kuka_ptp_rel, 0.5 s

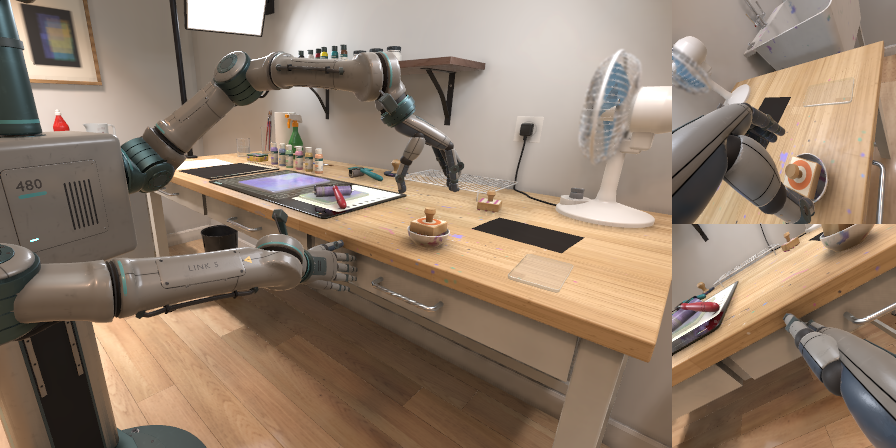R joints 79 2 86 69 122 40 -171, 445 300 52, -67 58 -46, 70 70 -15, 24, tips 56 104 74, 27 140 92, 3 146 101, -18 141 93, -40 120 81. L joints 144 33 25 70 -49 -67 67, 675 359 241, 2 0 -100, -86 -50 -2, 84, tips 15 2 122, 21 -96 121, 4 -97 123, -13 -98 119, -28 -96 101. Torso joints 580. Camera 828 -314 383, -44 84 -31, 89 46 1

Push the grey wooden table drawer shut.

R: PTP_REL {A1 0.04, A2 0.16, A3 0.00, A4 0.26, A5 -0.03, A6 -0.11, A7 0.11}
R: GRIP(27.0)
R: SET_middle({middle_x 1.0, middle_y -1.8, middle_z 0.9})
L: PTP_REL {A1 -3.45, A2 6.32, A3 6.23, A4 -5.77, A5 3.76, A6 0.06, A7 -22.59}
L: GRIP(84.4)
